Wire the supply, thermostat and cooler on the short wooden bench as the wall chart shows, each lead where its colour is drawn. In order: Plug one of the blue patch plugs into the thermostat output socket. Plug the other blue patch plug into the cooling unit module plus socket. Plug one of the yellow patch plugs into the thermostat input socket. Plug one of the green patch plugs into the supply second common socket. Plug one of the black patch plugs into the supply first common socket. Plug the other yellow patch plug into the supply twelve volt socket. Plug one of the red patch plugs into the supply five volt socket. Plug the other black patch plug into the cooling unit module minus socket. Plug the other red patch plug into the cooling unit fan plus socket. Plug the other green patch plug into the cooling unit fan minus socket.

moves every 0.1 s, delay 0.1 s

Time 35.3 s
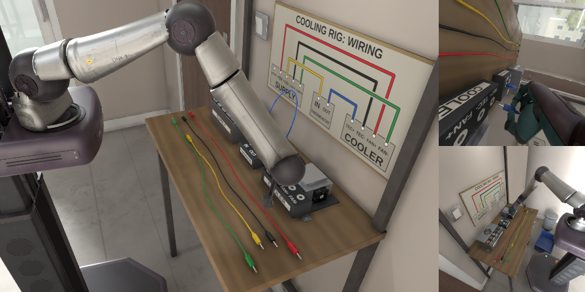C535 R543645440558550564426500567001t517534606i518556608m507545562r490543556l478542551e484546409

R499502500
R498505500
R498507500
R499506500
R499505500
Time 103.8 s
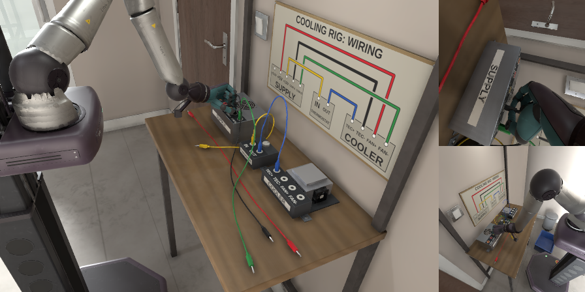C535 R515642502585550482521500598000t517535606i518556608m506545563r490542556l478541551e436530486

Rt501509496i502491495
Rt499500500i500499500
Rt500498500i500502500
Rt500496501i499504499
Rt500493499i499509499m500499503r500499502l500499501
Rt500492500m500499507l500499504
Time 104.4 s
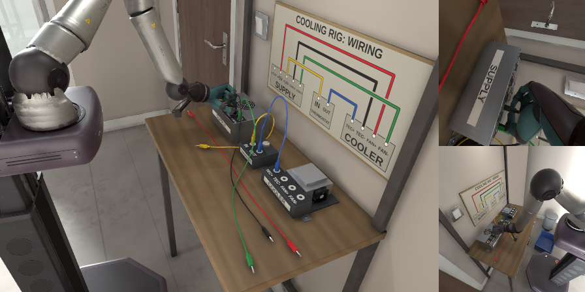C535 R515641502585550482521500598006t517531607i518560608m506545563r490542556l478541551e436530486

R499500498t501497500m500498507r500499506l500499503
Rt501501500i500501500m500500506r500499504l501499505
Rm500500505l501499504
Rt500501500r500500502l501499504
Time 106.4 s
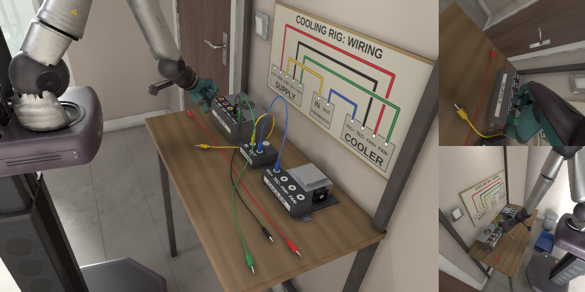C535 R491635489550586491506507600012t517528606i517566608m506543574r490540566l479539560e442504451

R487506478500495520500e537507432
R491509482500496518500e537515439
R495511486500497516500e533517454
R499513489501497514500e523515479
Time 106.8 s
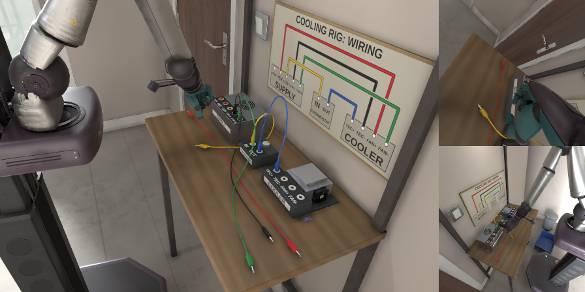C535 R485637482528596493498508600012t517528606i517566608m506543574r490540566l479539560e453504429

R500517490501496516500e517515507
R502523491500495519500
R505528492499494522500
R508532494499494524500
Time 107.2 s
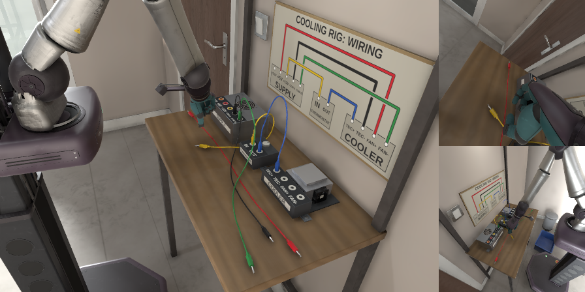C535 R485643479511599495493506600012t517528606i517566608m506543574r490540566l479539560e460509427

R510531495499494525500
R510529496499494525500
R509525497499495521500
R507520498500496516500
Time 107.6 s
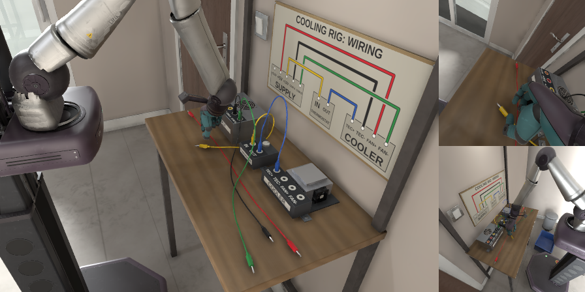C535 R487654478480598494483503599012t517528606i517566608m506543574r490540566l479539560e472526439

R504513498500497510500
R502507499
R500503499500500502500
hold
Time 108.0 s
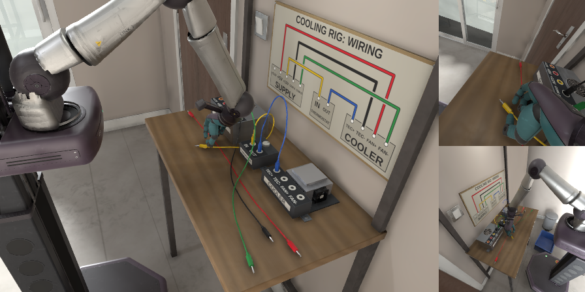C535 R488659477468595493480501598012t517528606i517566608m506543574r490540566l479539560e476533440

hold
hold
R499500500500506499500
R498501501500512499500e501496488
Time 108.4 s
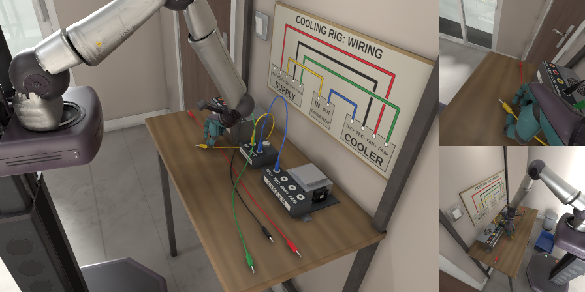C535 R488659477468595493480501598012t517528606i517566608m506543574r490540566l479539560e476533440

R497502502500517498500
R497503502501518498500
R497504503501518497500
R497506504501518498500
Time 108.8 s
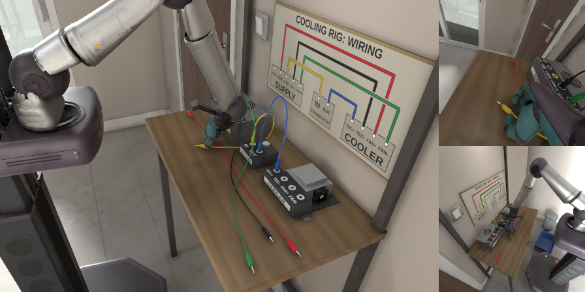C535 R488660479470595500501500600012t517528606i517566608m506543574r490540566l479539560e476531435

R497508503500519498500
R497510502500518498500
R498512501500513498500
R498514500
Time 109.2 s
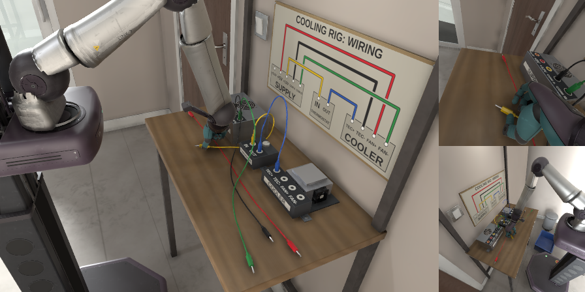C535 R487663480472596505520500598012t517528606i517566608m506543574r490540566l479539560e477531431

R499513500
R499510500t500505500i500495500
R500506500
Ri500495500
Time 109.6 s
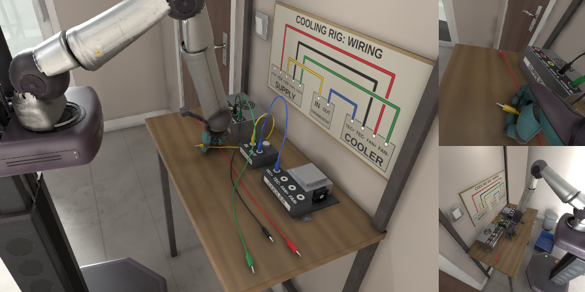C535 R487667481473596506523500597007t517531606i518563608m506543574r490540566l479539560e479535429

Ri500495500
Rt500501500i501495500
R499500499t500502500i501495500
Rt500499499i500499499
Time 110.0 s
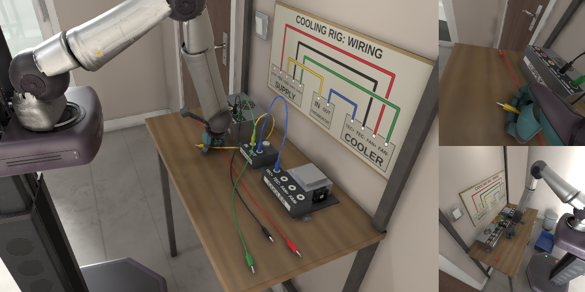C535 R487668481473596506523500597002t517533607i519558609m506543574r490540566l479539560e479536429

Rt501502498i501497497m500500499r500500499l500500499
Rt501506497i501494496m500500497r500500497l501500497
Rt501509496i501492496
Rm500500497r500500497l501501497
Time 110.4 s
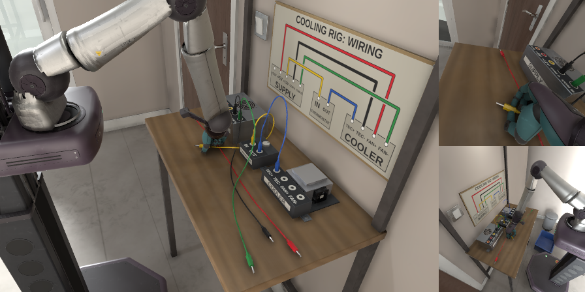C535 R487668481473596506523500597001t518534605i519557607m506543571r490540563l479539557e480536429

Rt501508497i502492497m500500497r500500497
Rt501508497m500500497r500500497l500500498
Rt501513494i502487493m500500497r500500497l500500498
R500497500t502516491i502484490m500500497l500500498
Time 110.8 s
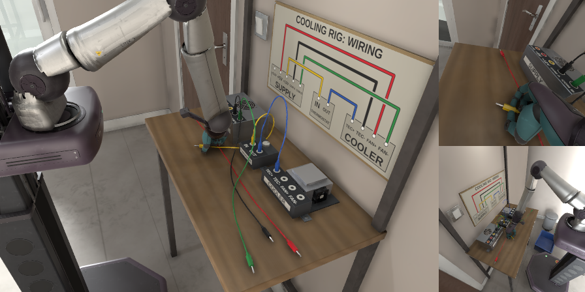C535 R487668481473596506523500597000t518535606i521556608m507543568r490540560l479540555e480536429

R500490501500500498500t502517490i501483489m500500497r500501498l500501498
R501479502499500495500t503518490m500500497r500501498l500501498
R500470503498500489500i502484490m500501498l500501498
R500463503497500484500r499501499e480464483
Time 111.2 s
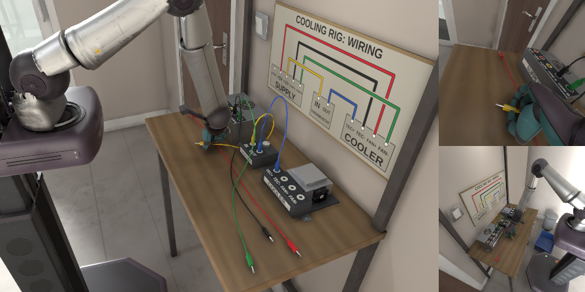C535 R488664481476597506523500597000t517535606i520556608m507543564r490541558l478541552e478533429

R499461504496500480500
R499461504495499479500e476465481
R498462504495499479500m500501499r500502499l500501499e467460507
R499462505495499479500
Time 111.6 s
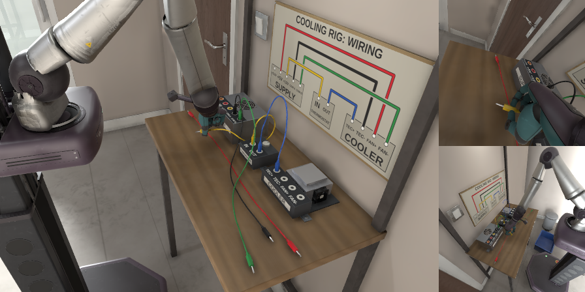C535 R489651483498600501523499597000t517535606i519556608m507544563r490541557l478541551e471521423

R501463508495499478500
R506464512495500477500
R510467516495500477500
R513471521496500477500
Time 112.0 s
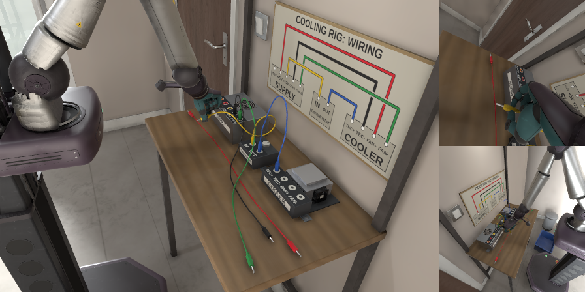C535 R491638486526596494522500598000t517535606i519556608m506545563r490543556l478542551e451505440

R516477525495500477500
R518483528495500477500
R520488530495500476500
R521492530496500476500
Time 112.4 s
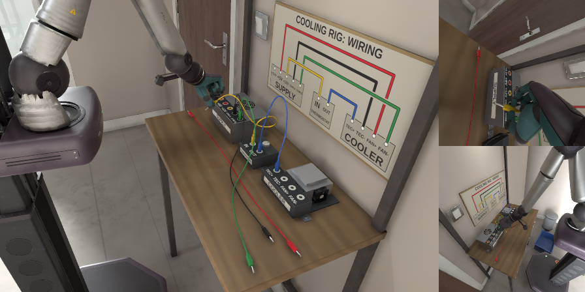C535 R497632494547588489522500598000t517535606i519556608m506545563r490543556l478542551e440504453

R521495530495500476500
R522497530495500477500
R522500529495500477500
R521505526496500477500
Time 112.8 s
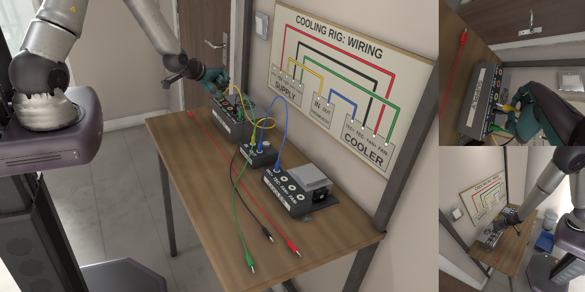C535 R506630504568572485522500598000t517535606i519556608m506545563r490543556l478542551e429510472

R518509520496499478500
R513512513497499483500
R509512506498500488500
R504509501499500494500
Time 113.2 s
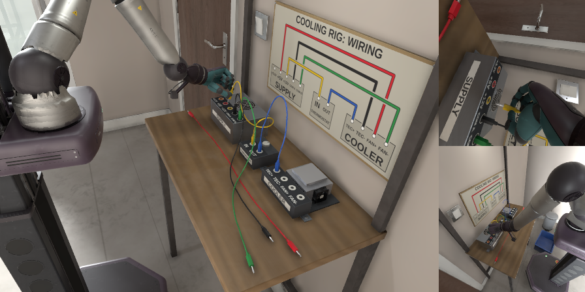C535 R512632511583554482521500598000t517535606i519556608m506545563r490543556l478542551e421524488

R502506499
R500504499
hold
R499502499
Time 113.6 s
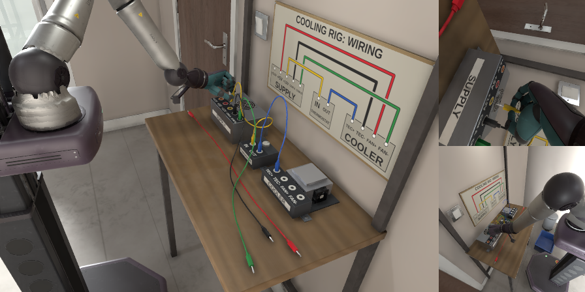C535 R514634511584550482521500598000t517535606i519556608m506545563r490543556l478542551e421529492

hold
Rt504517490
hold
hold
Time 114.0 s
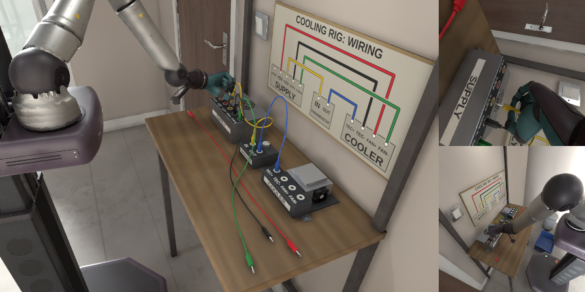C535 R513634511584550482521500598000t518535606i519556608m506545563r490543556l478542551e421530492

hold
R500502500
R501504501
R501506501
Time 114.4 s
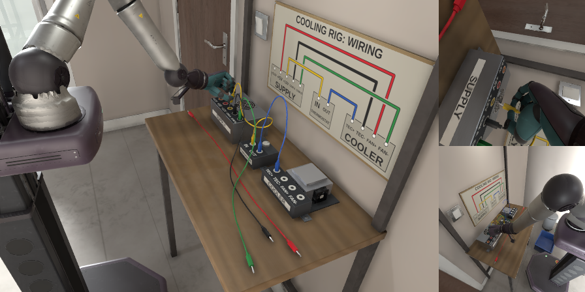C535 R514635511584550482521500598000t519535605i519556608m506545563r490543556l478542551e421530492

R501505500
R500505499
R500504499
R499503499
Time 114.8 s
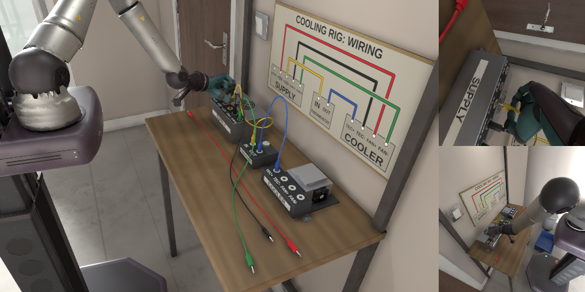C535 R514637512584550482521500598000t518535605i519556608m506545563r490543556l478542551e422532493

hold
Rt503517492i503483489
hold
hold
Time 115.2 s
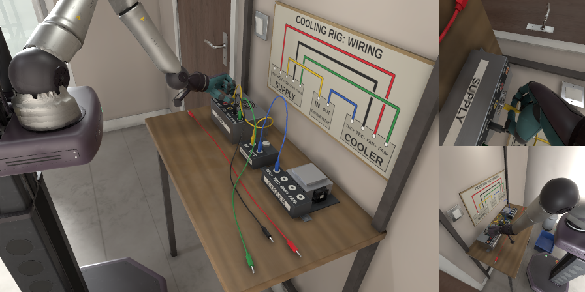C535 R514637512584550482521500598000t518535605i519556608m506545563r490543556l478542551e422532493

R499499498
R499496498
R499493498
R499492498
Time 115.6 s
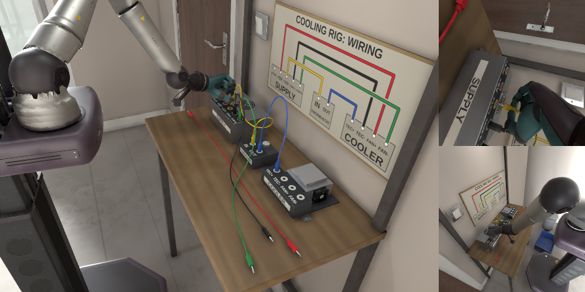C535 R514636512584551482521500598000t518535606i519556608m506545563r490543556l478542551e421531493

R499493499
hold
hold
hold
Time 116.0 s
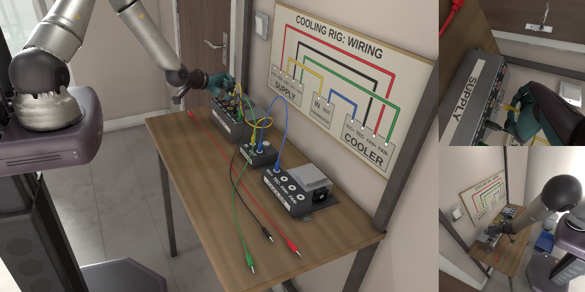C535 R514635512584550482521500598000t518535606i519556608m506545563r490543556l478542551e421530492

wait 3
R499501497
R499502496
R499504495
R499504497
R499504498
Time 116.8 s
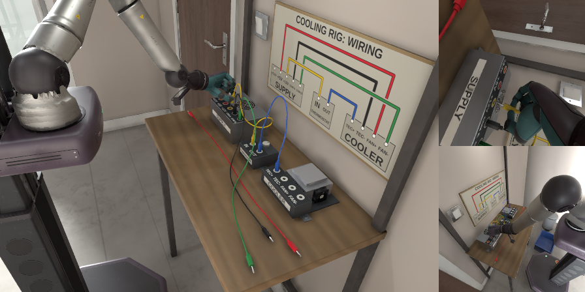C535 R514636511584550482521500598000t518535606i519556608m506545563r490543556l478542551e421531492

R500504499
hold
R500502498
hold
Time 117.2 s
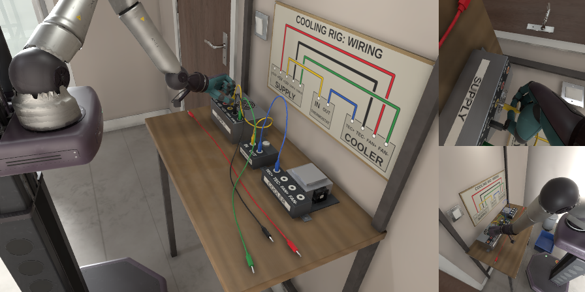C535 R514637511584550482521500598000t518535606i519556608m506545563r490543556l478542551e422532493

hold
hold
R496500499
R493500499
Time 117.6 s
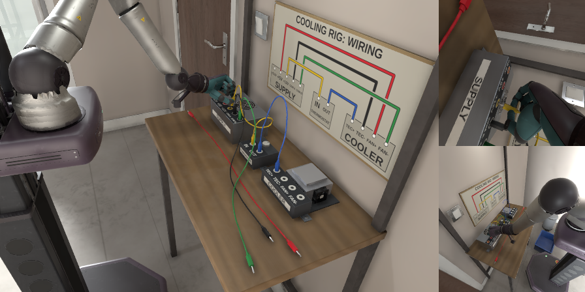C535 R514638511584551482521500598000t518535606i519556608m506545563r490543556l478542551e422532493

R491502499
R492504498
R494508498
R496510498
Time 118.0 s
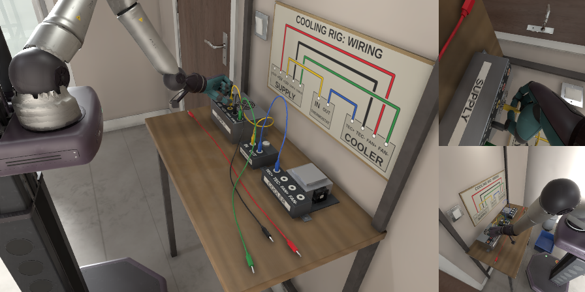C535 R512638511585550482521500598001t518535606i519556608m506545563r490543556l478542551e421533494

R497511497
R498510497
R498511496
R499512496
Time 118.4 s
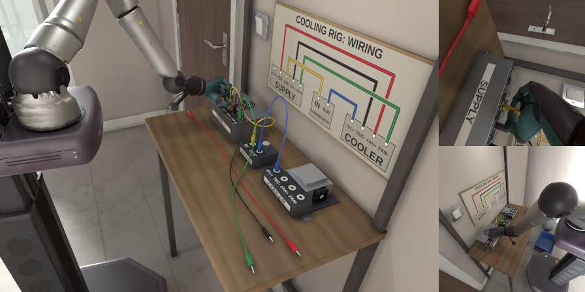C535 R512640511585550482521499598000t518535606i519556608m506545563r490543556l478542551e421534495

R498512496
R497509497
R497508498
R498508500t503517490
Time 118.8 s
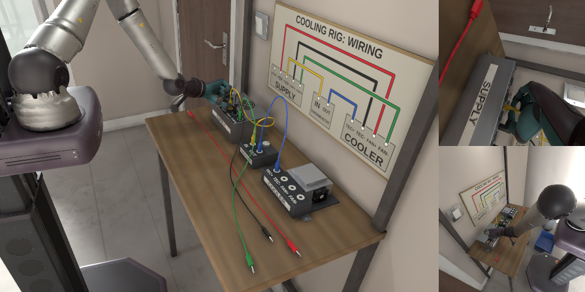C535 R511642511585550482521499598000t517536606i518557608m506545563r490543556l478542551e421536495

R499505500
R498502499
hold
R498502499499500500500
hold
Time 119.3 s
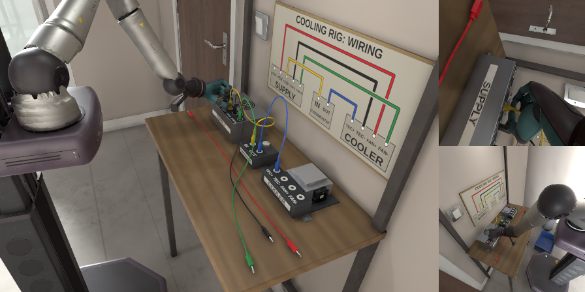C535 R512642511584550482521499598000t517535606i519556608m506545563r490543556l478542551e421536495

hold
hold
R498500499
R498498499
R498497499
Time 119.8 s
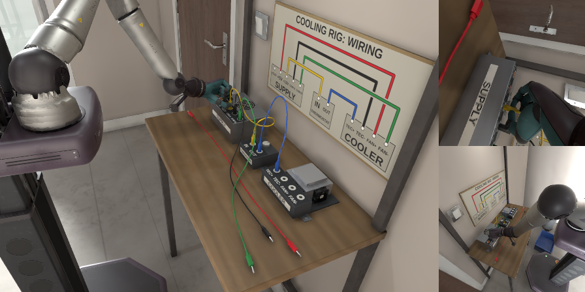C535 R511641511585550482521500598000t517535606i519556608m506545563r490543556l478542551e421535495

R498497499
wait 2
Rt501513493i503486492
Rt500505498i501495498
Rt500499500i500501500
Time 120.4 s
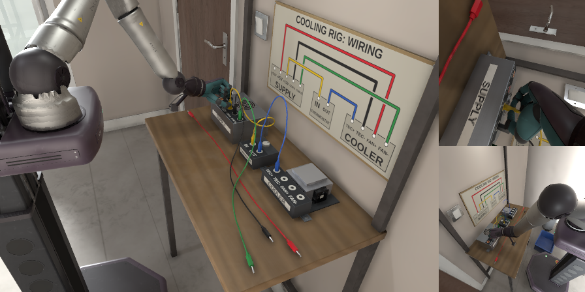C535 R511641511585550482521500598001t518535606i518556609m506545563r490543556l478542551e421535495

Rt500496501i500503499
Rt500495501i500504499
Rt499492499i499509498m500499505r500498503l500498503
Rt500496500i499507499m500498507r500497504l500499503
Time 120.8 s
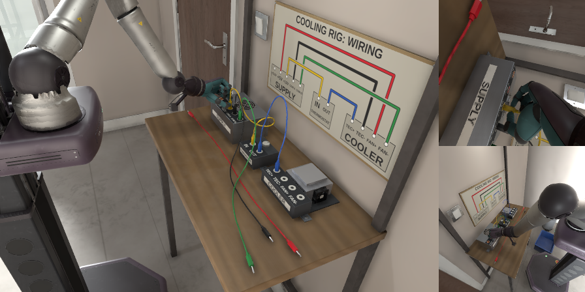C535 R511641511585550482521500598006t518531607i518560608m506545563r490543556l478542551e420535495

Rt500499499i499504500m500498508r500500505l501498506
Rm500500506r500499504l501500504
Rm500501504r500500502l500500503
Rr500500502l500500502
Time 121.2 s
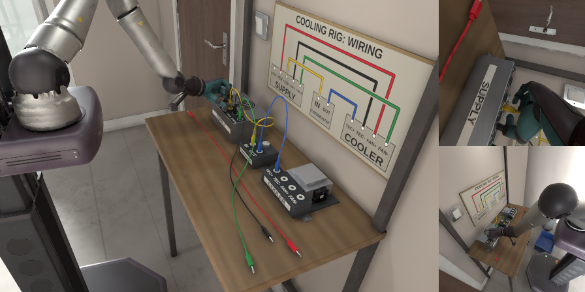C535 R511641511584550482521500598013t517527606i517567608m506543572r490541562l478540557e421535495

R498498499m500500501r500500502
R496497499r500499503
R491494500m500500501r500500502l501500501
R485492501r500500502
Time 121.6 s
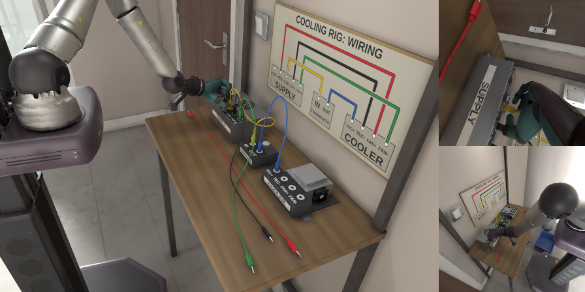C535 R511640511584550482521500598013t517527606i517567608m507544574r490540565l478540558e420535495

R479491503502502503500r500500501l500499501
R476492504505504506500l500499501
R475494505508507511500
R475496505511509515500
